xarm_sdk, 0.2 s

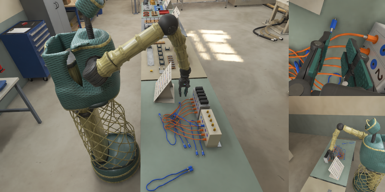R 708 -26 133, 0 -3 -100, 100 -9 0, 31. Base. Camera 307 -1196 1141, 4 76 -65, 99 -10 -5
arm.set_servo_cartesian([708.1, -25.6, 132.8, -179.9, 1.5, 84.9])
arm.set_gripper_position(235)
base.move(0.0, 0.0, 0.0)

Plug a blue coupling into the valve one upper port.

arm.set_servo_cartesian([698.9, -13.2, 89.6, -180.3, 9.5, 76.8])
arm.set_gripper_position(205)
base.move(0.0, 0.1, 0.0)
